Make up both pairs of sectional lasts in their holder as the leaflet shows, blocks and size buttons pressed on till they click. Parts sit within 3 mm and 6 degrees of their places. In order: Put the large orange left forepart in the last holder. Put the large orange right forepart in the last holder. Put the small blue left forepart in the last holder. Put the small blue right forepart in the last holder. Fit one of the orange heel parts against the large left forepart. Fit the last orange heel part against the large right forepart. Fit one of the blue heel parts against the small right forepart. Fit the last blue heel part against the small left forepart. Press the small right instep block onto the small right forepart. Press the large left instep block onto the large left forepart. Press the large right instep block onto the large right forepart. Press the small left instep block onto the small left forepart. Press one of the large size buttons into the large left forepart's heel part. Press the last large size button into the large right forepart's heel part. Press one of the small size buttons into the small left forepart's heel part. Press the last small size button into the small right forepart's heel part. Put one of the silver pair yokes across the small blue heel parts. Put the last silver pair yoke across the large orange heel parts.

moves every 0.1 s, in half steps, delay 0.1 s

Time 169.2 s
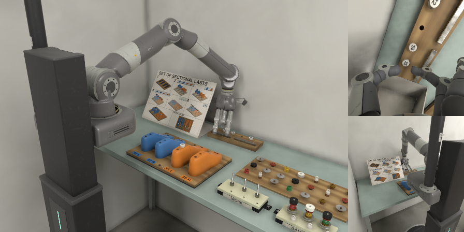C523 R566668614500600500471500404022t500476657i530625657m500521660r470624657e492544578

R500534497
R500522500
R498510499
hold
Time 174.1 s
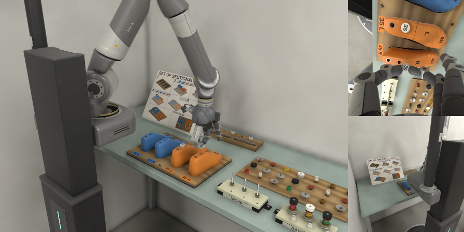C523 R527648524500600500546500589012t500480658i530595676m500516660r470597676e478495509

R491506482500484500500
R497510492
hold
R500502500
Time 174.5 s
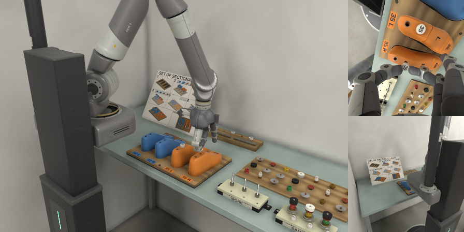C523 R526649521500600500539500592012t500480658i530595676m500516660r470597676e478495507

hold
hold
hold
R500500503500490500500
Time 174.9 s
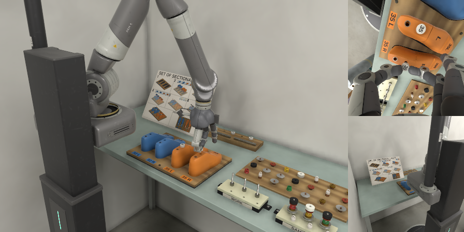C523 R526650521500600500539500592012t500480658i530595676m500516660r470597676e478495507

R500502503500482500500
R502508501500488500500
R502514501
R500514500
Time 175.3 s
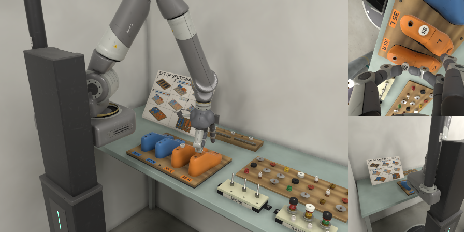C523 R526651522500600500531500595012t500480658i530595676m500516660r470597676e480496507

R500512500
R498508499
R500508497
hold
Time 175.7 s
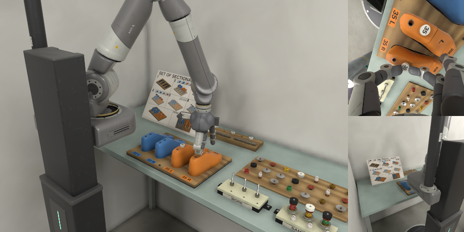C523 R526653522500600500531500595012t500480658i530595676m500516660r470597676e482497507

hold
hold
Rt500509495i500504498m500486492r500502499
R500504497t500515492i500505497m500477486r500503498
R500510497t500517490i500502499m500474483r500501499
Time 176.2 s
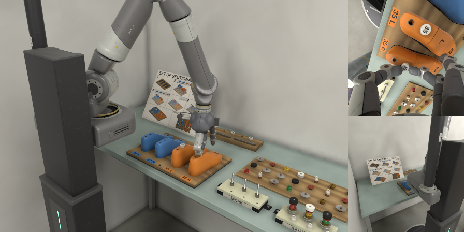C523 R526653521500600500531500595012t500480658i530597676m500516660r470598675e482497507

R498514499t500518490i500499500m500473483r500499500
R498516499i500497501r500497501
R498518499i500497501r500497501
hold
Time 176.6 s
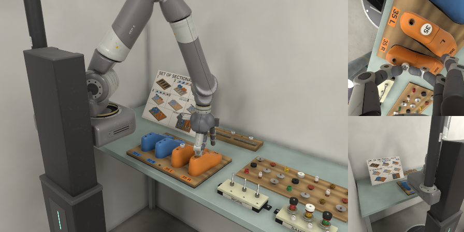C523 R526654521500600500531500595012t500480658i530596675m500516659r470596675e483498507

hold
R500506497t500514493m500479488
R501502498t500505498m500492497
R500500500500500500500t500499500m500501500
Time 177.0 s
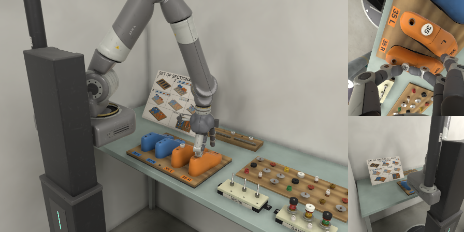C523 R526655521500600500531500595012t500480658i530595676m500516660r470595676e483498507

R499496502t500498500m500502500
R494482513500504500500t500496500m500504500e486490498
R488468532500510500500t500499500m500501500
R477468564500524500500t500497500i500507497m500504500r500507497
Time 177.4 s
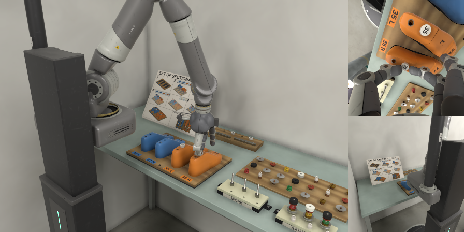C523 R526652523500600500534500594017t500478658i530595676m500518660r470595676e480496508

R465474596500536500500i500518490r500516491
R463480611500542500500t500499500i500520488r500517490
R461484611502544501500i500519487r500516490
R461486611502544501500i500513491r500512491
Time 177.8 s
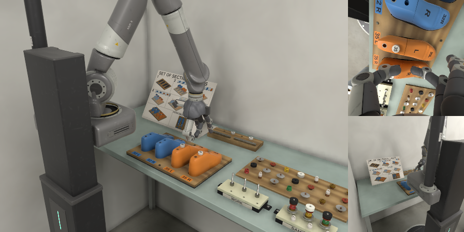C523 R518646545501600500558500581022t500476658i530613666m500521660r470610667e473493521

R462488609500544500500i500508494r500510492
R463488608500542500500i500504497r500508494
R464488601502540501500
R472490579502530501500i500501499
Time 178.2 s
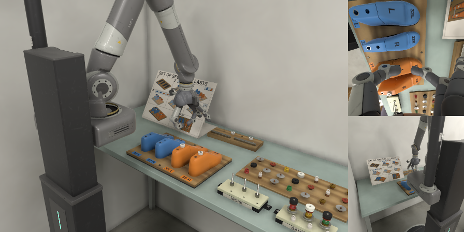C523 R510643569500600499582500558022t500476658i530624658m500521660r470624658e468493533

R480494554502518501500
R491498526503508500500
R498500506i500502498
Ri500503497
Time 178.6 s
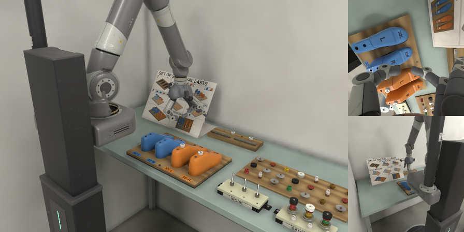C523 R506642579500600500588500547022t500476658i530622659m500521660r470625657e467493536

hold
hold
R500500500
B496500495
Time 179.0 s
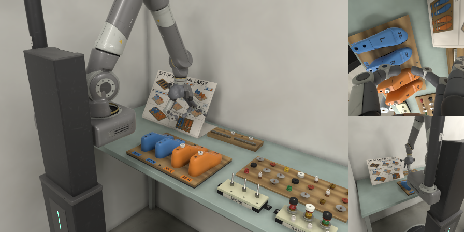C523 R506642579500600500588500547022t500476658i530622659m500521660r470625657e467493536

B486500482
R500498497500502500500 B472501464
B461502449
R499498494 B455502442
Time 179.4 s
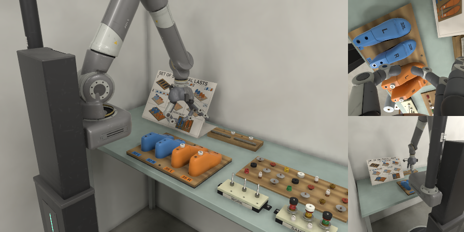C523 R506642562500600500593500537022t500476658i530622659m500521660r470625657e463493523

B455502443
B462502451
B473501465
B487500484
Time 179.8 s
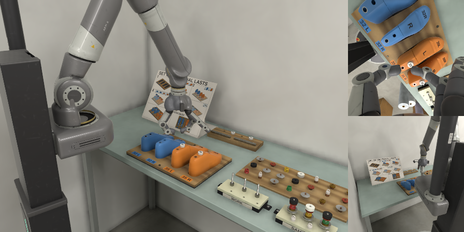C523 R502642536500600501597500523022t500476658i530622659m500521660r470625657e454493505

R502502505 B500500492
B509500484
B515500468
B520499454
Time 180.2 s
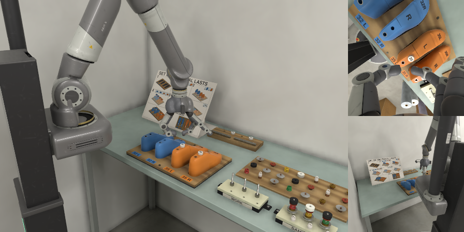C523 R507642533500600500598500518022t500476658i530622659m500521660r470625657e457493504

R501500498 B525499443
B528499436
R503500499 B530498431
B531498428
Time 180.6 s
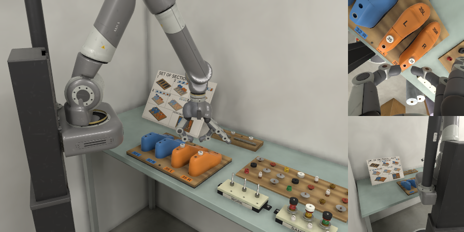C523 R526642517500600500600500498022t500476658i530622659m500521660r470625657e471493498

B531498431
B529498436
B525499443
R498500500 B520499454
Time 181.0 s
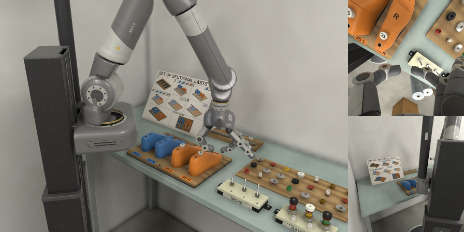C523 R542642496500600500598500478022t500476658i530622659m500521660r470625657e484493489

B515499465
B510500479
hold
R498498504
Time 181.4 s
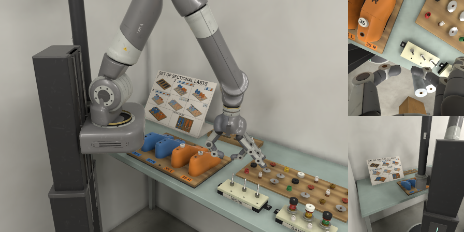C523 R547642488500600500596500471022t500476658i530622659m500521660r470625657e489493485

hold
R500500500
hold
hold
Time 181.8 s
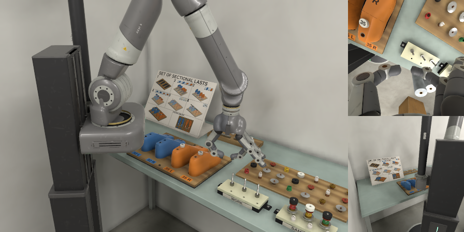C523 R547642489500600500596500472022t500476658i530622659m500521660r470625657e489493486

hold
R507492516500504500500
R519488537500510500500
R533498568500522500500
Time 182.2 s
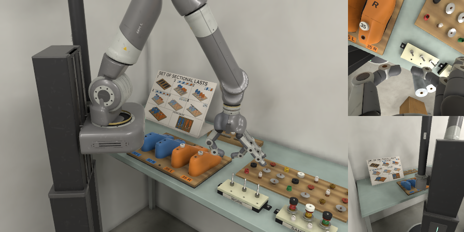C523 R549641493500600500595500468022t500476658i530622659m500521660r470625657e489493487

R544512593500536500500
R551518605500544500500
R549518605500544500500
R549516605500544498500
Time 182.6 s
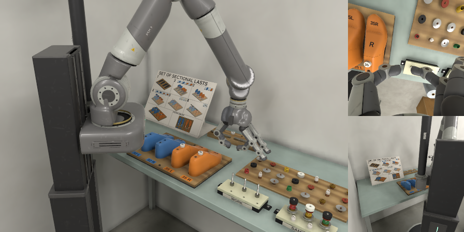C523 R559644515500600500580500440022t500476658i530622659m500521660r470625657e499499499

R551516605500544498500
R551516605500544500500
R549516605502544500500
R549518605502544498500
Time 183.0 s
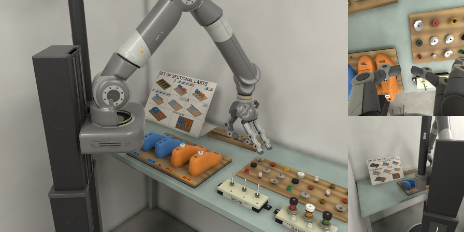C523 R570648538499600500555500417022t500476658i530622659m500521660r470625657e507508514

R551518605500544498500
R551518605500544498500
R549520605502544498500
R549524603502542498500e524568561
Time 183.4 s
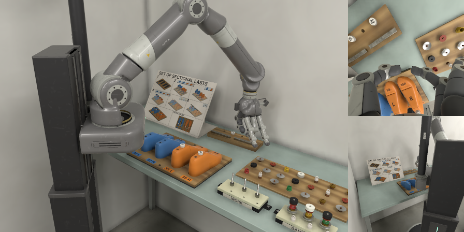C523 R582652562499600500523500403022t500476658i530622659m500521660r470625657e513520530

R551526601500542498500e524576561
R549532601500542498500
R544538595502538498500
R533542568502526498500
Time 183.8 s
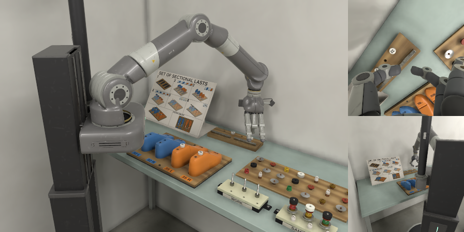C523 R592659585499600499491499400022t500476658i530622659m500521660r470625657e518540544

R523540539502512498500
R511528517502504498500
R504518504
hold
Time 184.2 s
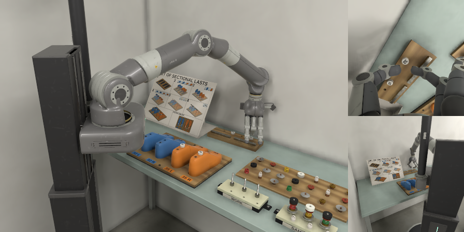C523 R595666590499600499485499401022t500476658i530622659m500521660r470625657e520550548

R500502498
hold
hold
hold
R504502500500518500500
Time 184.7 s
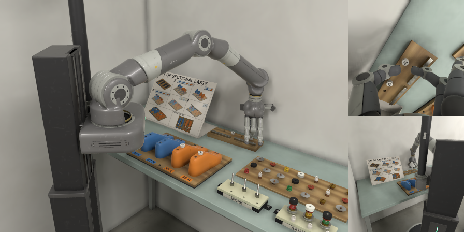C523 R595666590500600500485500401022t500476658i530622659m500521660r470625657e520550548

R506506500500532500500
R504516500500524500500
R500526498
R500528498
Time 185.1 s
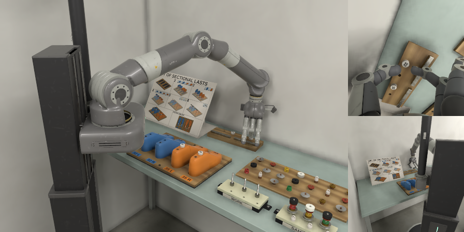C523 R596669590500600500469500405022t500476658i530622659m500521660r470625657e520553549

R500520500t500504500i500503497m500496500
R500510500t500505500m500495500
Rt500505500
Rt500504500i500503497m500495500
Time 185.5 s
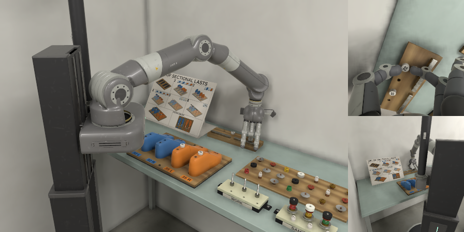C523 R596673590500600500470500405015t500480658i530622660m500518660r470625657e521555549

Rt500499499m500499499
Rt500500498i500501499m500496498r500498501
Rt500501498i500499501r500495504
Rt500503499i500497502m500496499r500493506
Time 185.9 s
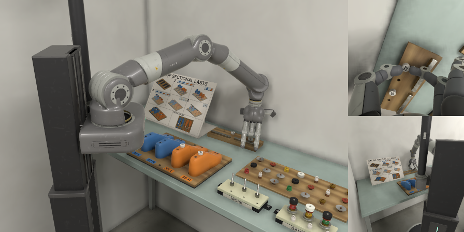C523 R596673590500600500470500405013t500480657i530620661m500516659r470623659e521555549

Ri500496503m500495498r500492506
Rt500504499i500495504r500492506
Rt500505498i500492506m500493497r500492506
R500496500i500492506r500492505
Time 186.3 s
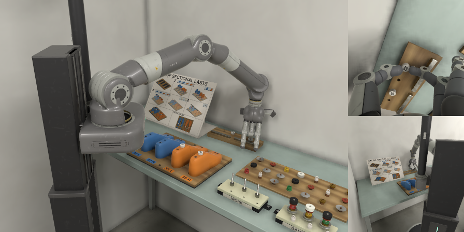C523 R596673590500600500470500405013t500480658i530616665m500516660r470614666e521555549

R500470500r500492505
R496442498500498500500i500496502m500492497r500492505
R476426496500488500500i500499501r500492505
R451428491500474500500i500498501r500493504
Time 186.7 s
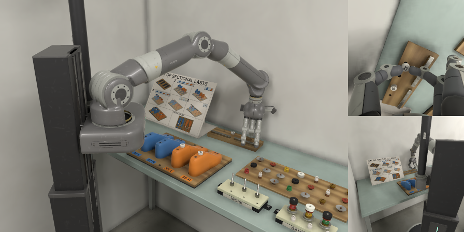C523 R595664590500600500471500404012t500480658i530607671m500516660r470604672e518545548

R431440491500456500500i500496502
R415456488500442500500i500497502
R407468486498432500500i500496502r500498501
R401478487498426502500e464430466
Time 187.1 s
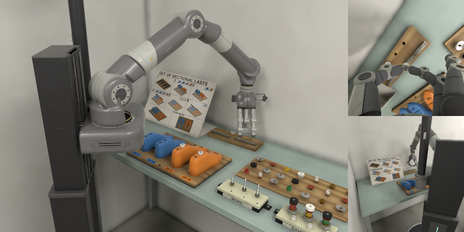C523 R579652587501600501508501400012t500480658i530605672m500516660r470599675e508525543

R399486487498424502500e469440462
R401492483498424502500i500497501r500498500e470446466
R401494485498424502500
R401496487500424502500i500497501m500492496r500498500
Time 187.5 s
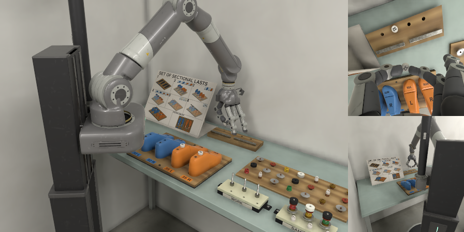C523 R556649584501600500563500422012t500480658i530600674m500516660r470596676e500512535

R401500485500424502500i500496502
R401500483498424502500
R399500485498426502500
R399500485498426502500
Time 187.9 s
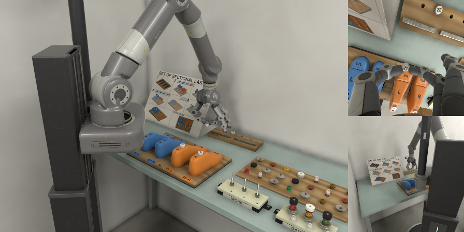C523 R534649581501600500596499471012t500480658i530596676m500516660r470595676e493504530

R401500485500424502500
R401500485500424502500
R401500485498426500500
R401500487498426500500
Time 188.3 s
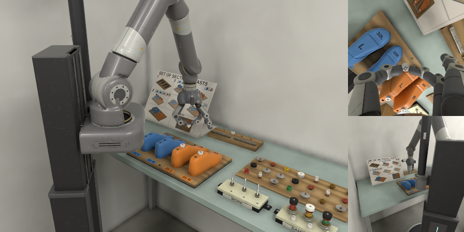C523 R511649577501600500595499530012t500480658i530596676m500516660r470595676e486498526

R401500487500424502500
R401500485500424502500
R401500485500426502500
R403500484498428502500
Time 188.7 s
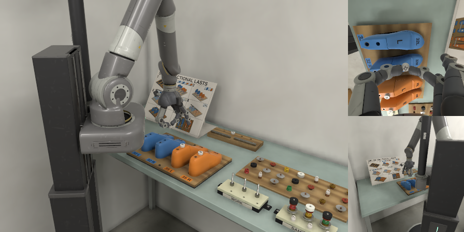C523 R489649574501600500562499578012t500480658i530596676m500516660r470595676e479494524

R419500487498444502500
R437502490500464502500
R464508494500482502500
R486512497
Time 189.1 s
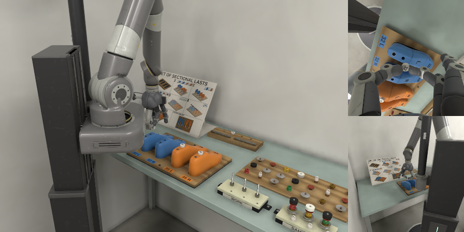C523 R472649571500600500528500596012t500480658i530596676m500516660r470595676e475493525

hold
hold
R500500500
hold
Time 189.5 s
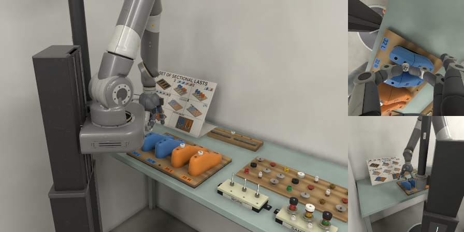C523 R472651571500600500528500596012t500480658i530596676m500516660r470595676e475494526

hold
hold
hold
R500508498500498500500
